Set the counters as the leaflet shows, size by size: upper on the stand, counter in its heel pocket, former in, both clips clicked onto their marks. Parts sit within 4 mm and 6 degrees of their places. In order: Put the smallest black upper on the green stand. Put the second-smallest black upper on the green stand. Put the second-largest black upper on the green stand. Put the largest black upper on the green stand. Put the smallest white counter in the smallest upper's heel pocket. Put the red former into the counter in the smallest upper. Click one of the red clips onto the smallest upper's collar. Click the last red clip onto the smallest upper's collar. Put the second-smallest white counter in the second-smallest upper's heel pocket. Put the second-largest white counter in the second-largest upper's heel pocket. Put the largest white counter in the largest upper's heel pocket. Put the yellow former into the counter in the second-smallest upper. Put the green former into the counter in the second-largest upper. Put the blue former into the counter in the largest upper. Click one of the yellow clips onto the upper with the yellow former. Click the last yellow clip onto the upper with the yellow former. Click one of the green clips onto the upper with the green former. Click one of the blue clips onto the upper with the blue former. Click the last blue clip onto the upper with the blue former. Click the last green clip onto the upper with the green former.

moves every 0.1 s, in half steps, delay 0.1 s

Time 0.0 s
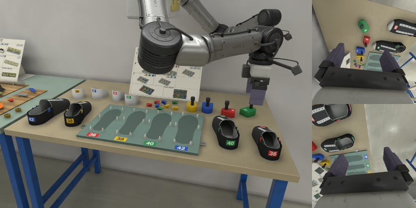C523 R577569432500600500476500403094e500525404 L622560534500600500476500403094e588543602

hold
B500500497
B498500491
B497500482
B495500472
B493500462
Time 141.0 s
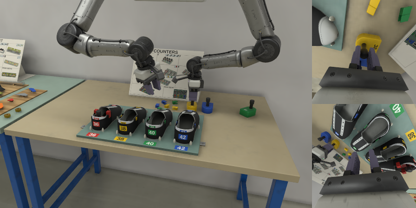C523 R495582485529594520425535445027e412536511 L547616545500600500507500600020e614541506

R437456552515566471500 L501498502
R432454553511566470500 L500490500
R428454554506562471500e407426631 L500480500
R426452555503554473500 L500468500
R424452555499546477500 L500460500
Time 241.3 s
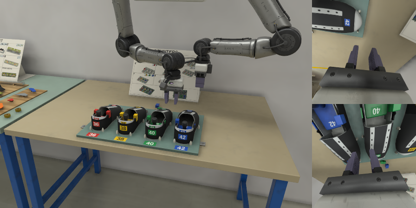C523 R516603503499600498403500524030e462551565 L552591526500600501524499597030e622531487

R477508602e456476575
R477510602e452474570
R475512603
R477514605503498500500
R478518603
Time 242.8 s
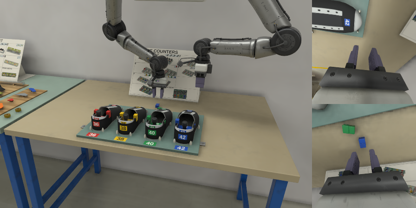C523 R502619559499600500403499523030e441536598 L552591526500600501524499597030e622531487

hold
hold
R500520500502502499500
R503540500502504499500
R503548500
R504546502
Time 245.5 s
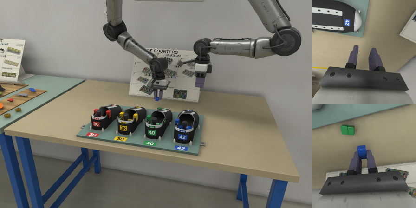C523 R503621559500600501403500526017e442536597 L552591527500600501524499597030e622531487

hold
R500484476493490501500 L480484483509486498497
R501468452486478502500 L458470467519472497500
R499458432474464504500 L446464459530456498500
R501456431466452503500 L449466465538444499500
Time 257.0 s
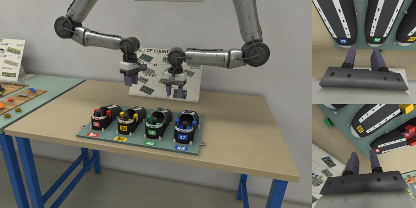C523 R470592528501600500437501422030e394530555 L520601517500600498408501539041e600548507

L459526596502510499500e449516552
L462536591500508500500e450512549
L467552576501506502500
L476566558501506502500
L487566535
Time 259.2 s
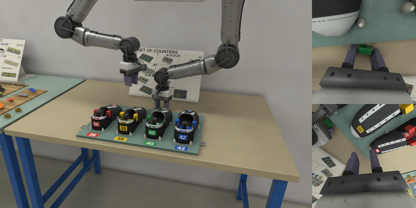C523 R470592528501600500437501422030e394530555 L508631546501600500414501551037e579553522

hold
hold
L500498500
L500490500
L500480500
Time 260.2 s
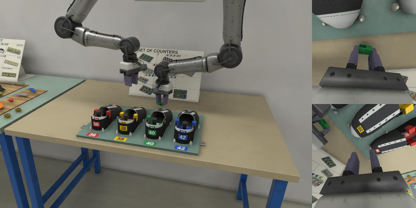C523 R470592528501600500437501422030e394530555 L508622546501600500414500551028e582552522

hold
L500500500
hold
L500502503
L505512522
L510524542e496498517
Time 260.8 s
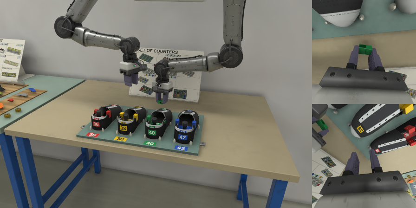C523 R470592528501600500437501422030e394530555 L508621546501600500414501551028e582552523

L510534539501500502500
L505540522
L501536507
L500526503
L500514500
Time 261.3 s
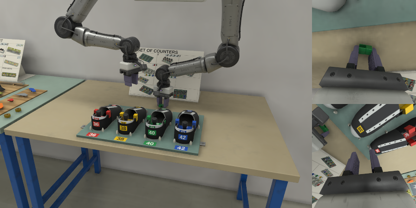C523 R469592528501600500437501422030e394530555 L509631553500600501414500551028e580552526

hold
hold
L500500500
hold
hold
L500500500500500500513
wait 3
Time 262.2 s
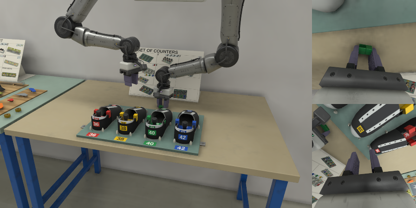C523 R470592528501600500437501422030e394530555 L509631553500600501414500551028e579552526

hold
hold
hold
hold
L500478500
L500458500500502500489
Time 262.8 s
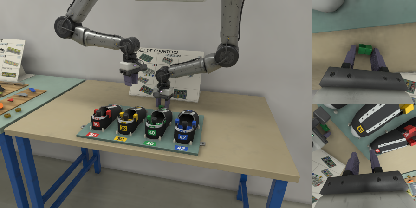C523 R470592528501600500437501422030e394530555 L509631553500600501414500551041e579552526

L502452499500516500500
L502458499500536500500e506502471
L502466496500554500500e496504456
L500476494500568500500e490504448
L503482495500574500500e483504446
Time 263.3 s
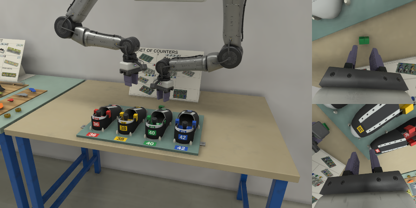C523 R470592528501600500437501422030e394530555 L510620552500600500437500578030e581553518

L502484496500576500500e480502446
L502486496500574500500e477500446
L502488493500574500500
L502488493500574500500
L502486490500574500500
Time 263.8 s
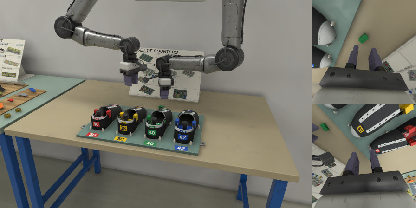C523 R470592528501600500437501422030e394530555 L510616551500600500494500600030e577553507

L504488489500570500500e470492444
L505494485500564500500
L504512489502548499500
L502528496502530499500
L501524502500514500500
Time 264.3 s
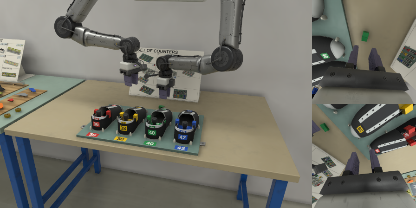C523 R470592528501600500437501422030e394530555 L511617548500600500549500587030e569551494

L500510500
hold
L500500500500500500500
hold
L500500500
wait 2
L500520500
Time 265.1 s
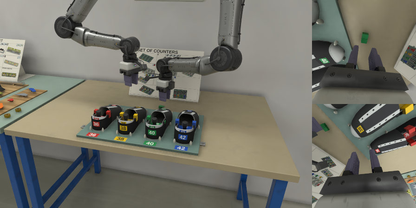C523 R470592528501600500437501422030e394530555 L511618548500600500551500586030e569551494

L499540498500498500500
L499550498
L500548500
L500540500
L500528500
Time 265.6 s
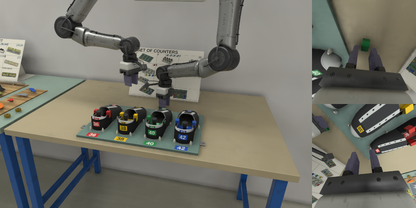C523 R470592528501600500437501422030e394530555 L511630548500600500550500587030e567552498

L500514500
Le496500495
hold
L500500500500500500470
L500500500
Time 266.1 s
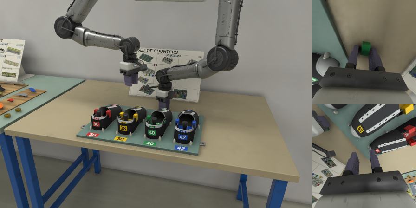C523 R470592528501600500437501422030e394530555 L511632548500600500550500587030e567552498

hold
hold
hold
hold
L500498500
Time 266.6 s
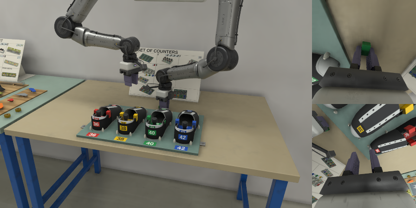C523 R470592528501600500437501422030e394530555 L511632548500600500550500587017e567552498

L500490500
L500480500
L500468500
L500462500
L502462499
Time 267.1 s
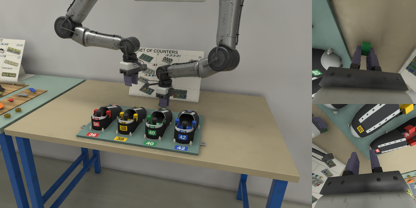C523 R470592528501600500437501422030e394530555 L511625548500600500550500587017e568552496

L502468499
L500482500
hold
hold
hold
hold
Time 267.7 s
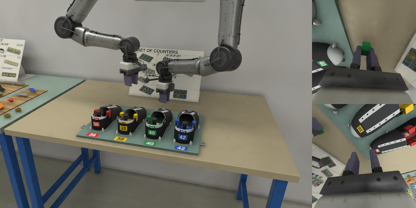C523 R470592528501600500437501422030e394530555 L511621548500600500550500587017e569551495

hold
R513484481508514493497 L498486476502498506500
R527468464515530487500 L495470451506496510500e525486447
R535462454520546477500 L496460425511492519500e545476427
R534466463522554470500 L490454418516488531500e565468423
R531470471522558465500 L488450418521482543500e588460427
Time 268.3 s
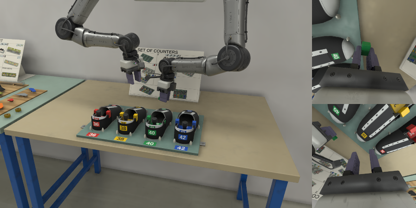C523 R476585520517598511419520446027e395532552 L510613535486599507545500589017e578547482

R529474470518560463500 L485448415523480551500e600454438
R528476468513560460500 L487446414524480556500e603450451
R529476470509560458500 L487444414521480555500e599448465
R532476464504558459500 L488444415516482549500e582452472
R537478457500558460500 L489448414511486538500
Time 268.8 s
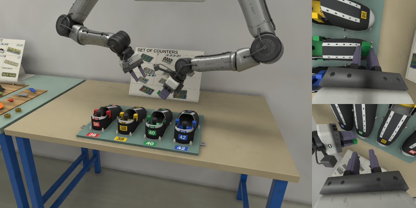C523 R484578512555584503417555497027e394529560 L507599512442579518529500596017e602534470

R547490454497550466500 L493458427508490525500
R554508459495538473500 L496468446505494515500
R553526470495520485500 L499484472501498507500
R544534483
R525524492
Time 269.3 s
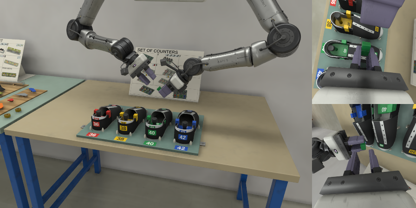C523 R496581503568571484431570517027e405537565 L506592500431570517524500597017e608528465

hold
L498500501
hold
R501500502
hold
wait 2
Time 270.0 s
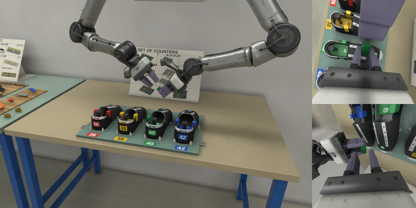C523 R498582503568571484431570517027e406537565 L506592501431570517524500597017e608528465

R510512497500502497500
R520522493499502496500
R526526493
R523522493
hold
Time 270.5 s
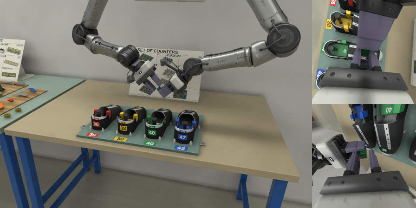C523 R502587502570570483432572517027e411540564 L506592501431570517524500597017e608529465

R503504497
hold
R500500500500500500473
hold
hold
hold
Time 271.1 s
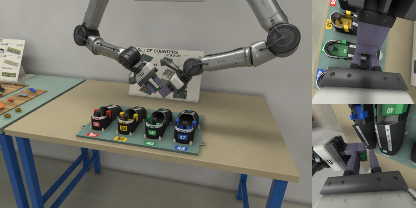C523 R503587501569570483432572517027e412541564 L506592501431570517524500597017e608529465

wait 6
L500500500500500500512
hold
hold
hold
hold
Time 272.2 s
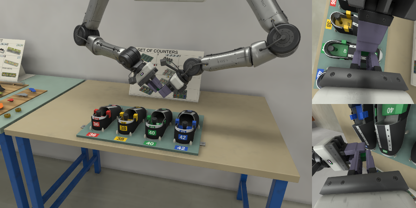C523 R503587501569570483432572517014e412541564 L506592501431570517524500597021e608529465

hold
hold
hold
R486486502501500502500 L513486497
R473476502501500504500 L528472492
R481486487502500509500 L533466490
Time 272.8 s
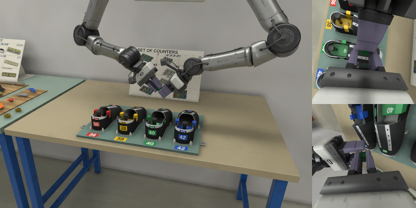C523 R501585502569570483432571517014e409539564 L508590500431570517524500597029e611526465

R499506469504500517500 L539466493500500497540
R518528450509500535500 L556472507498500489540
R526544441514500554500 L575480523493500477540
R528550444518500564500 L585496543489500462540
R524550448518502567500 L587510555487500448540e510510521
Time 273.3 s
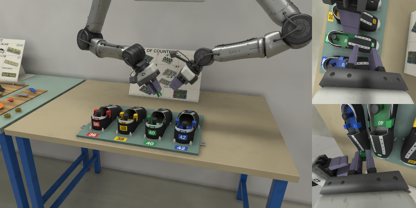C523 R502590493550586488417552521014e420546555 L520584502437576516524500597031e620520465

R521558453515500564500 L583522560485500439540e486530523
R520564456513500555500 L580526563484500435540e469544529
R515560469509500535500 L580526566484500442536e470548539
R507550486506500516500 L576526564487500451500
R499532498502500506500 L561522556490500467500
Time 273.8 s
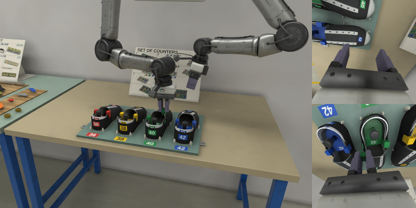C523 R508606480501600500403501525014e446553533 L544589519487599503524500597080e617529475

L543516544494500481500
L525510523498500491500
hold
L500502500
hold
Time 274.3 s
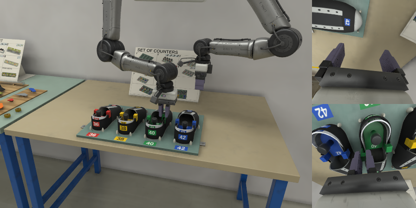C523 R508609481500600500403500525014e446553533 L552592526500600500524500597094e618531480

hold
hold
R502504499499500498500
R502510499
R500516500
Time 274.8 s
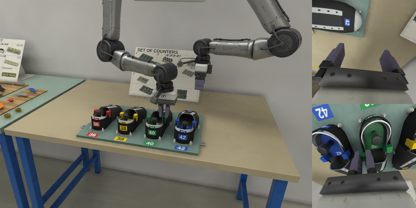C523 R508610480500600500403501525014e446553533 L552592526500600500524500597094e617531480

R500520500
R500524500
R500524500
R500524500
R500528500e500498494
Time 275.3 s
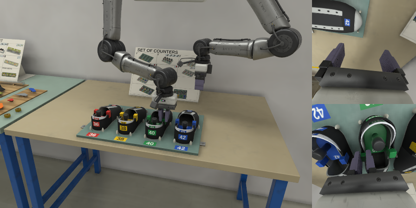C523 R508614480501600500403501525014e448553533 L551592526500600500524500597094e617531480

R500528500497500500500
hold
hold
L503498500
hold
hold
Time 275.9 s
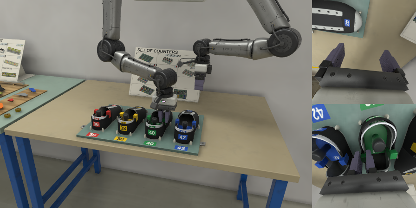C523 R508615480500600499403501525014e447553533 L552592526500600500524500597094e617531480

R500514500
R500506500
R500500500
R500496500
R501494502
hold
